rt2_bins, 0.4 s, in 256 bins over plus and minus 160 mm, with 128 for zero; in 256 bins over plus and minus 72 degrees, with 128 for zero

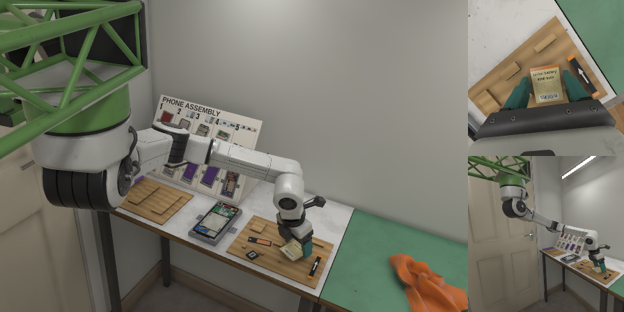R 764 -334 834, 26 -21 -94, -62 -79 0, 66. Base. Camera -99 -337 1597, 84 21 -50, 27 -96 6

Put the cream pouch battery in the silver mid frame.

0 128 128 127 128 128 128 84 128 128 128
